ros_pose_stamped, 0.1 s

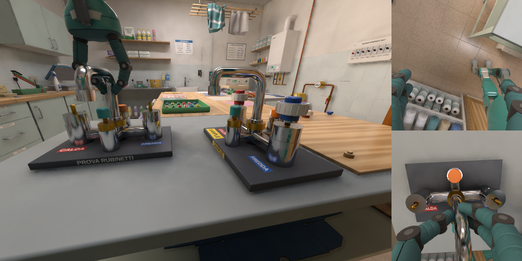R 546 -40 1000, 0 -3 -100, -32 -95 3, 6, tips 0 -11 144, 12 10 145, -12 14 147. L 300 380 1116, 0 0 -100, 0 -100 0, 126, tips 0 75 145, 12 -74 147, -12 -74 147. Base. Head -30 20. Camera 184 -46 1013, 81 -47 -34, -50 -87 0
right_pose: {position: {x: 0.5463, y: -0.0399, z: 1.0004}, orientation: {x: 0.986, y: -0.163, z: 0.000, w: 0.013}}
right_gripper: {position: 0.0060}
right_thumb: {thumb_x: 0.0000, thumb_y: -0.0109, thumb_z: 0.1443}
right_index: {index_x: 0.0115, index_y: 0.0098, index_z: 0.1450}
right_middle: {middle_x: -0.0115, middle_y: 0.0144, middle_z: 0.1467}
left_pose: {position: {x: 0.3004, y: 0.3803, z: 1.1164}, orientation: {x: -1.000, y: 0.000, z: -0.002, w: 0.001}}
left_gripper: {position: 0.1261}
left_thumb: {thumb_x: 0.0000, thumb_y: 0.0751, thumb_z: 0.1454}
left_index: {index_x: 0.0115, index_y: -0.0740, index_z: 0.1466}
left_middle: {middle_x: -0.0115, middle_y: -0.0740, middle_z: 0.1466}
base: {forward: 0.0000, left: 0.0000, turn_left: 0.000}
head: {pan: -0.523, tilt: 0.349}

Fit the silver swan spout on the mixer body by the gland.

right_pose: {position: {x: 0.5457, y: -0.0408, z: 0.9898}, orientation: {x: 0.986, y: -0.163, z: -0.001, w: 0.014}}
right_gripper: {position: 0.0000}
right_thumb: {thumb_x: 0.0000, thumb_y: 0.0196, thumb_z: 0.1248}
right_index: {index_x: 0.0115, index_y: -0.0122, index_z: 0.1330}
right_middle: {middle_x: -0.0115, middle_y: -0.0166, middle_z: 0.1296}
left_pose: {position: {x: 0.3009, y: 0.3801, z: 1.1163}, orientation: {x: -1.000, y: 0.000, z: -0.002, w: 0.001}}
base: {forward: -0.0001, left: -0.0002, turn_left: 0.000}
